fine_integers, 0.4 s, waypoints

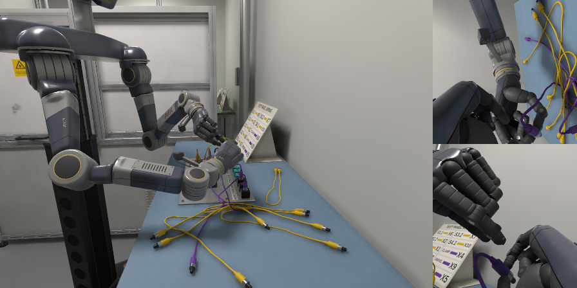R 555 -2 150, 0 90 -44, 49 38 79, 2, tips 17 34 106, 18 58 108, 7 45 63, -10 43 56, -22 42 51. L 520 -10 201, 84 -7 -54, 9 100 0, 13, tips 15 -27 124, 16 -67 125, 6 -43 74, -10 -40 66, -21 -39 60. Base. Camera 715 -768 405, -25 93 -26, 97 26 -1
55508,-228,15015,-6237,-23778,-14917,217,1698,3438,10589,1831,5807,10784,651,4502,6268,-1003,4283,5613,-2240,4212,5090,51977,-958,20108,917,21432,-517,1347,1482,-2669,12389,1560,-6708,12549,583,-4325,7427,-978,-4005,6604,-2121,-3884,5960,0,0,0

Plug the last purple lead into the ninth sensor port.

55499,-228,15025,-6246,-23778,-14911,0,1796,4093,10295,1930,5184,10461,651,4521,6335,-1013,4303,5625,-2194,4175,5098,53491,-1208,16711,512,20984,302,1340,1478,-2665,12390,1524,-6750,12546,614,-4323,7338,-982,-4008,6562,-2099,-3886,5967,14,-11,-2
